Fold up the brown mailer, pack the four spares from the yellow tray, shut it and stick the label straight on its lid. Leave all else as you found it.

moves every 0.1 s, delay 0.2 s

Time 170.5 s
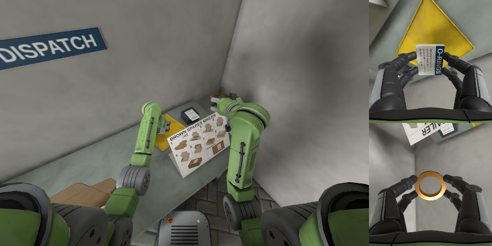C550 R544590357500547588400500500051t519467646i518533647m482535646r482464646e549624259 L463660376502594535400499509049t518531646i518466646m482467646r482532646e456621281 E500550

L495442481517498499500
L496443482516498499500
L496443482516498499500
L496443482517498499500
L496444482517498499500
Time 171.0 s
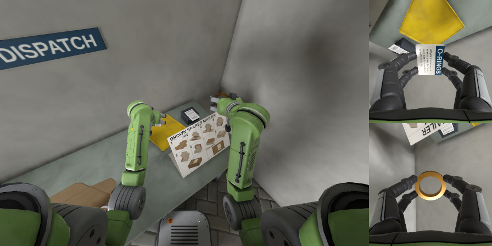C550 R544590357500547588400500500051t519467646i518533647m482535646r482464646e549624259 L461630368502579561400498505049t518531646i518466646m482467646r482532646e454622265 E500550

L496444483517498499500
L497445483517498499500
L497446483517498499500
L497449484515498499500
L497467489510499499500
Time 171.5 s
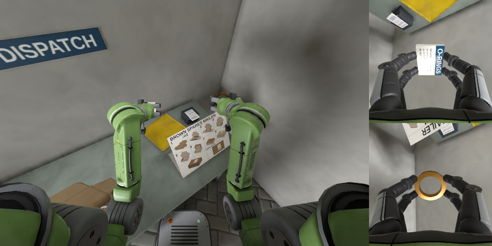C550 R544590358500547588400500500051t519467646i518533647m482535646r482464646e549624259 L459601360501557582400499501049t518531646i518466646m482467646r482532646e454622257 E500550

L499487495
hold
hold
hold
B496503506
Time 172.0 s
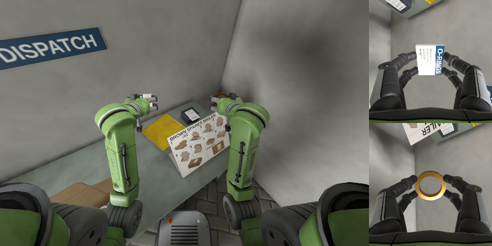C550 R544590358500547588400500500051t519467646i518533647m482535646r482464646e549624260 L458589356500547588400500500049t518531646i518466646m482467646r482532646e454622255 E500550

B488508515
B478515527
B469520538
B461525548
B453529557
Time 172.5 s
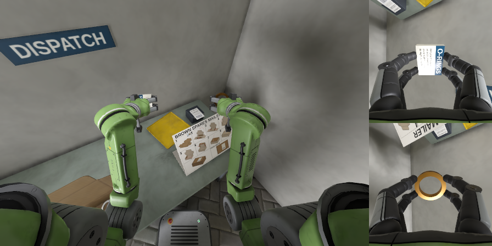C550 R543591356500548588400500500051t519467646i518533647m482535646r482464646e548624257 L458590355500547588400500500049t518531646i518466646m482467646r482532646e453622254 E500550

L498499497 B448532564
B444533569
B441535572
B440536573
B440536573
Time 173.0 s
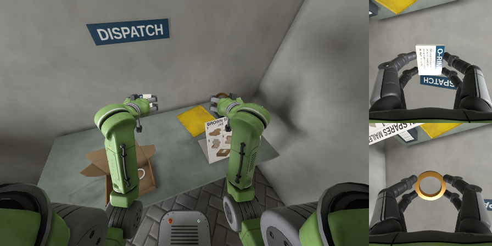C550 R544590357500547588400501500051t519467646i518533647m482535646r482464646e550624259 L459589356500547588400501500049t518531646i518466646m482467646r482532646e454622254 E500550

B442534571
B445533567
B451530561
B457526553
B465522544
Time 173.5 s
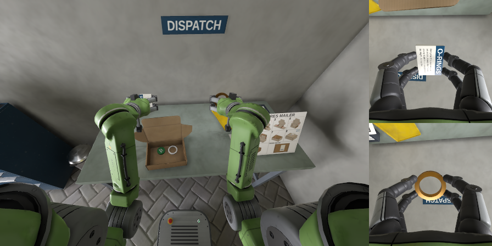C550 R544590357500547588400501500051t519467646i518533647m482535646r482464646e550624260 L459589356500547588400501500049t518531646i518466646m482467646r482532646e455622255 E500550

B473517534
B482512523
B491506512
hold
hold
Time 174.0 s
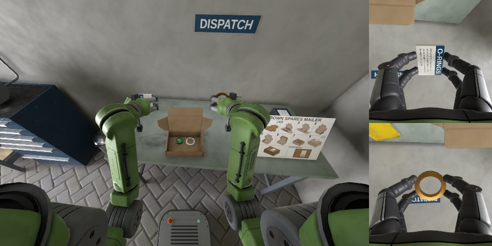C550 R544590358500547588400501500051t519467646i518533647m482535646r482464646e551625261 L459589357500546589400501500049t518531646i518466646m482467646r482532646e455622257 E500550

hold
hold
hold
hold
hold
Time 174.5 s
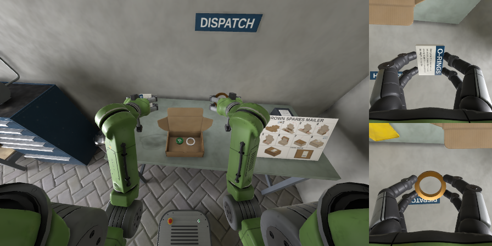C550 R543591357500547588400500500051t519467646i518533647m482535646r482464646e548624259 L458590356500547588400500500049t518531646i518466646m482467646r482532646e453622254 E500550

hold
hold
hold
R500500499 L501500499
R500505498e500506500 L500505498e500506500
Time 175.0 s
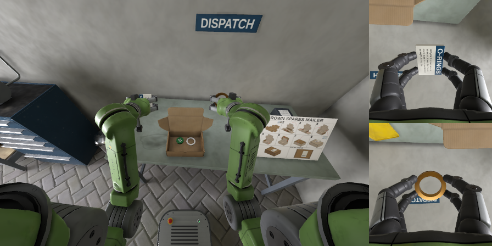C550 R544590358500547588400500500051t519467646i518533647m482535646r482464646e549624260 L458590357500547588400500500049t518531646i518466646m482467646r482532646e454622255 E500550

R500513497e500514500 L499513497e500514500
R500521498e500521499 L499521498e500521499
R500526499e500524497 L500526499e500525497
R500526499e500525498 L500526499e500525498
R500523499e500524500 L500524499e500524500
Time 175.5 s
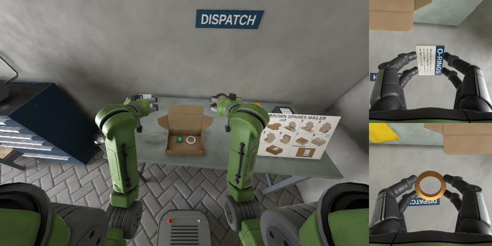C550 R544591358500547588400500500051t519467646i518533647m482535646r482464646e549624259 L458590356500547588400500500049t518531646i518466646m482467646r482532646e454621255 E500550

R500521498e500523501 L500522498e500523501
R499519498e500521502 L500519498e500522502
R499512498e499516505 L500512498e500516504
L500504499
hold
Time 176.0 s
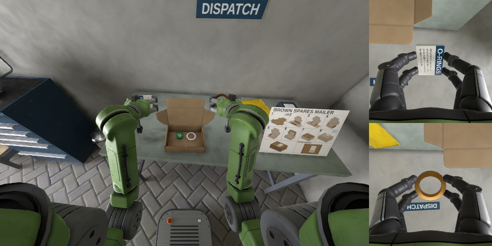C550 R544592357500547588400500500051t519467646i518533647m482535646r482464646e549625258 L458591356500547588400500500049t518531646i518466646m482467646r482532646e453623254 E500550

hold
hold
hold
R488524499489500500500
R475548501478500500500
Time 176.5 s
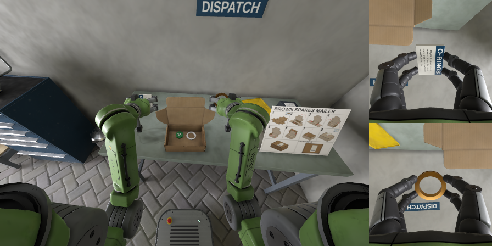C550 R544591357500547588400500500051t519467646i518533647m482535646r482464646e549625260 L458590356500547588400500500049t518531646i518466646m482467646r482532646e454622255 E500550

R468559501472500500500
R467558501472501500500
R467558501472501500500
R466559501472500501500
R466558501472500501500
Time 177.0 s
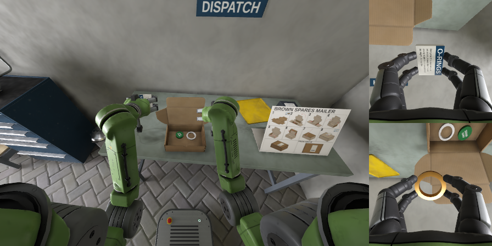C550 R530617358501578562400501501051t519467646i518533647m482535646r482464646e546620263 L458590356500547588400500500049t518531646i518466646m482467646r482532646e454622255 E500550

R468559501472500501500
R476559500475500501500
R484560498479500501500
R493560497485500501500e496512516 Le500499500
R499559495489500501500
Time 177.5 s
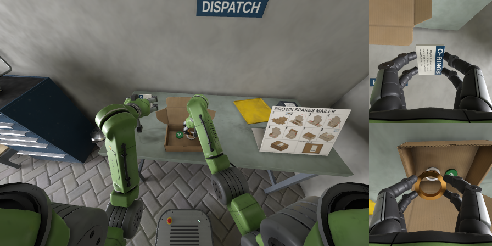C550 R515649357501598519400500501051t519467646i518533647m482535646r482464646e539613276 L458590356500547588400500500049t518531646i518466646m482467646r482532646e454622255 E500550

R501552495491500501500
R501543496492500500500
R501531497494500500500
R501521497t499509498i500488498m500487498r500512498
R501510498499500501500t500503500i500496500m500495500r500504500
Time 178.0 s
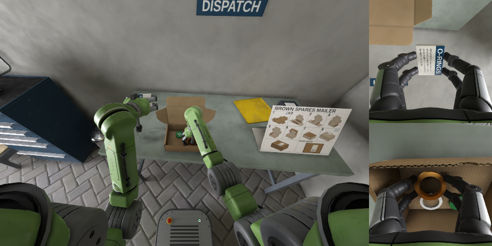C550 R514675355501600498400501502051t519467646i518533647m482535646r482464646e537617282 L458589356500547588400500500049t518531646i518466646m482467646r482532646e454621254 E500550

Rt500499500i500501500m500501500r500499500
Rt500499500m500501500r500499500
Rt500498500i500502500m500502500r500498500
Rt500498500i500502500m500502500r500498500
Rt500494500i500506500m500505500r500495500
Ri500506500m500505500r500494500
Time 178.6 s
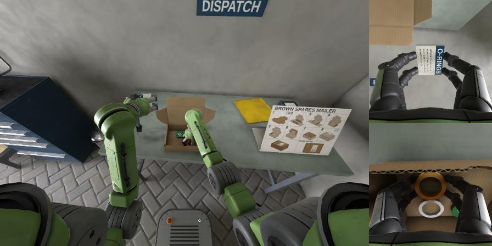C550 R514679355500600497400500502055t519464646i518536647m482538646r482462646e538619284 L458589356500547588400500500049t518531646i518466646m482467646r482532646e454621255 E500550

Ri500504500m500506500r500493500
hold
Rr500495501 L503503499498500500500
Rm500503501 L515523501489500500500
R500496499501500500500 L528545502480500500500
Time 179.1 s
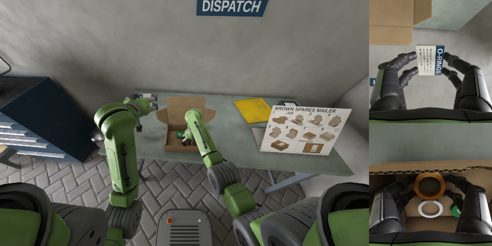C550 R514679355500600497400500502066t519459646i518541647m482542646r482458646e538619284 L458589356500547588400500500049t518531646i518466646m482467646r482532646e454621255 E500550

R501472502505500500500t499500500m500499500 L535557503475501500500
R501445505509500500500m500496500r500501500 L536559503473501500500
R502434504508503502500r500504500 L537558502473501500500e512493527
R506439500503509506500t500503501i500497500m500498500r500502500e502485501 L537558502473501500500e515494531
R517449495491520514500t500508501i500492500m500494500r500506500 L538559504473501500500
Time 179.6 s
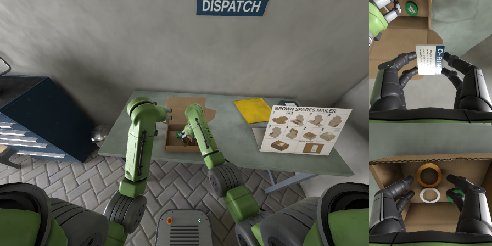C550 R514664356500600505400499502066t518459646i518541647m482543647r482455647e538616281 L473615357500577564400500500049t518531646i518466646m482467646r482532646e457617258 E500550

R529459491480529521500t500512500i500488500m500489500r500511500 L537560504474501500500
R537464486474535525500t500512500i500488500m500488500r500512500 L530560503476501500500
R537468484475534525500t500513500i500488500m500488500r500512500 L521556501480500500500
R524478488484522517500t500506500i500494500m500487500r500513500e522477501 L510535499488500500500
Rt500506500i500494500m500494500r500511500e509494503
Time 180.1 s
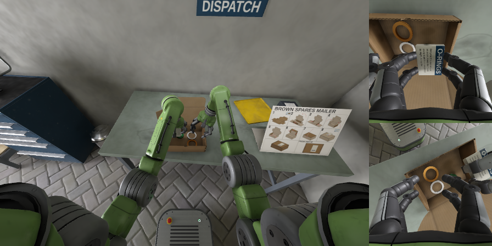C550 R525642352468594488415477548042t518472647i518529647m482532647r482467647e547601283 L491648358500597523400500501049t518531646i518466646m482467646r482532646e464613274 E500550

Ri500496500m500494500r500506500 L498500498
Rt500503499i500496499m500497499r500503499
Rt500501500i500498500r500502500
Rm500499500
R502500499t500499500r500501500
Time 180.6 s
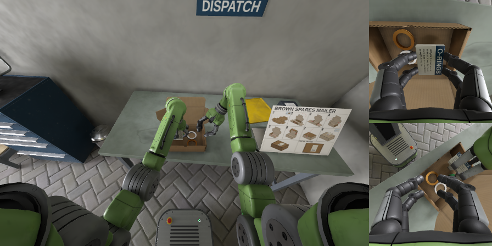C550 R528637350457589485425474560027t518479647i518522647m482522647r482478647e553595284 L492653358500599516400500501049t518531646i518466646m482467646r482532646e466612278 E500550

R502500499
hold
L499499498
hold
hold
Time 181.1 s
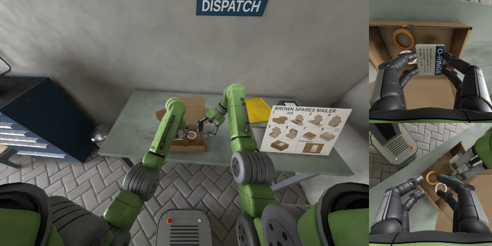C550 R529638350457589484425474560026t518479646i518521647m482521647r482479647e552595283 L492653358500599516400500501049t518531646i518466646m482467646r482532646e466612278 E500550

R511485504489515510500e513492511 L500525498496500500500
R523472510479529521500e527486519 L500549496492500500500
R533465524474536526500e537487527 L500556495490500500500e500510505
R536467535474536527500 L500546496491500500500
R535466541475536526500 L500533497494500500500e501509509
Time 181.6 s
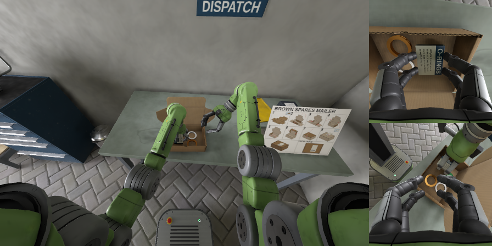C550 R534631353437576483448476582026t518479646i518521647m482521647r482479647e558592288 L492666357500600509400500501049t518531646i518466646m482467646r482532646e466615280 E500550

R529468543477533524500 L499521497496500500500t500491498i500513498m500513498r500488498
R509473546486521515500 L499509496t500497500i500504500m500504500r500496500
R490479546495509506500 Lt500501500i500499500m500499500r500501500
R484488532 L498501498t500501500i500499500m500499500r500501500
R490495516 L498496500t500502500i500498500m500498500r500501500
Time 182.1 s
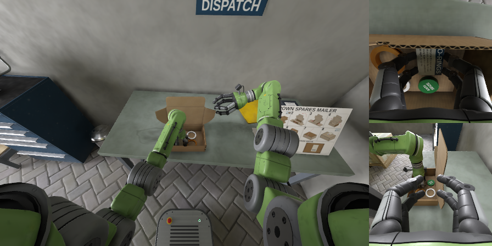C550 R545613376409542500500501600026t518479646i518521647m482521647r482479647e574586302 L492678355500600500400500501050t518532647i518466646m482467646r482533646e466618282 E500550

L500472502505500500500t500502500i500498500m500498500r500502500
L501444505509499499500t500506500i500495500m500495500r500506500
L498433503508496497500t500506500i500495500m500494500r500506500
L492439500503491494500t500497500i500503500m500503500r500497500
L481450494491481486500t500488500i500511500m500511500r500489500
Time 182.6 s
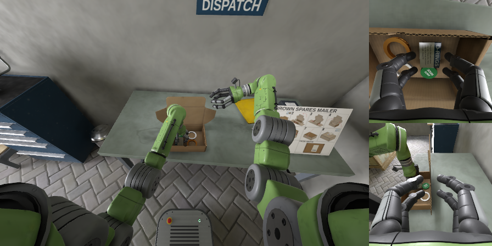C550 R542612383409542501501501600026t518479646i518521647m482521647r482479647e574583309 L492664357501600508400501500059t518537647i518462646m482462646r482537646e466615280 E500550

Re500523502 L471460488479471479500r500488500
Re500524502 L464465485473466474500t500488500i500512500m500512500r500488500e470462513
L462467486472464473500t500495500i500511500m500510500r500495500
L461466497472464473500t500495500i500504500m500505500r500495500e465477519
L462466509472465473500i500504500m500504500r500496500e464486527
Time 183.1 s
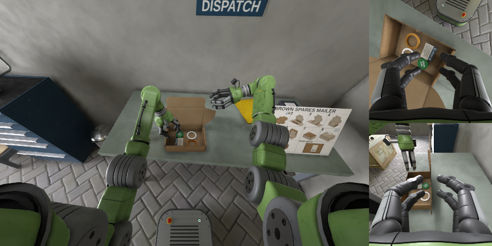C550 R542613383409542501502501600026t518479646i518521647m482521647r482479647e574591309 L481642352532594490414525455036t518525647i518473646m482473646r482526647e457600282 E500550

L462465525473465474500t500497499i500503499m500503499r500496499e461488535
L463466535473465474500t500493498i500509498m500509498r500491498e460489535
L467468540473465474500t500499500i500500501m500501500r500499500
L474469541475467475500t500496499i500505499m500505499r500495499
L492473545485479484500t500503501i500497501m500497501r500503501
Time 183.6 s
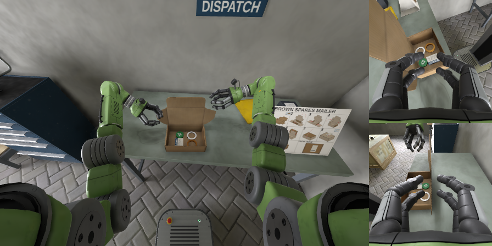C550 R542613383409542501502501600026t518479646i518521647m482521647r482479647e574591309 L466625361575564485466519408024t518520646i518479646m482480646r482520646e438591295 E500550

L510480545495491494500t500503501
L516487532
L510495515m500498501
Le501520506
L501499499
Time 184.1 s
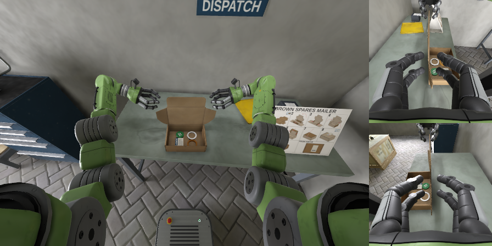C550 R542612383409542501502501600026t518479646i518521647m482521647r482479647e574590308 L463612383591542498498500400025t518521647i518479646m482480646r482520646e430583309 E500550

hold
L500500498500500500500
hold
hold
hold
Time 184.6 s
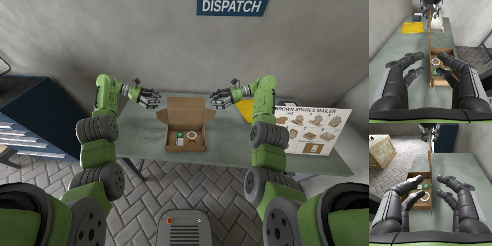C550 R542612383409542501502501600026t518479646i518521647m482521647r482479647e574590309 L464612384591542499499500400026t518521647i518479646m482479647r482521646e430583310 E500550

hold
R499498497 L500498497
R499498496 L500498496
hold
hold
hold
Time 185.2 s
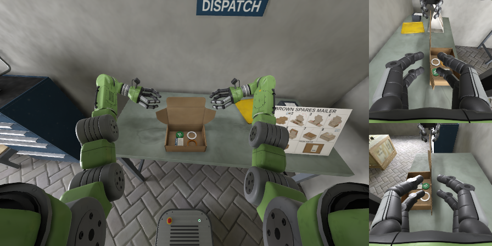C550 R542612382409542501502501600026t518479646i518521647m482521647r482479647e574591308 L464612383591542499499500400026t518521647i518479646m482479647r482521646e430583310 E500550

R480499502501499500500t500502500i500497500m500497500r500502500e500498502 L515499499t500498500i500501500m500503500r500499500e507512500
R462499505501498500500i500496499m500496499r500503499 L529499500500499500500t500498499i500502499m500503499r500498499
R459500503t500506498i500491497m500491497r500509497 L533500500t500494498i500508498m500509497r500492498
R470499500t500504500i500496500m500496500r500504500 L528498500t500499500i500500501m500501500r500501500
R484499498t500504501i500497501m500497501r500503501 L523499499t500497499i500504499m500505498r500496499
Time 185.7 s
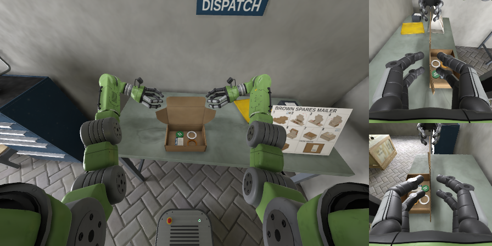C550 R535611384409542500500500600023t518480646i518519647m482519647r482480647e570590309 L469611384590543499499500400024t518520647i518480646m482481647r482520646e433586309 E500550

Rt500502501i500498501m500498501r500501501 L519499498t500501501i500499501m500499501r500501501
Rt500504500i500496500m500496500r500504500 L511499498t500497501i500503501m500503501r500498501
Rt500505500i500495500m500495500r500505500 L504499498r500498501
Rt500505500i500495500m500495500e500506502 Lt500496501i500504501m500503501r500497501e499512501
Rt500505500i500495500m500496500r500504500 Lt500495500i500505500m500504500r500496500e499512501
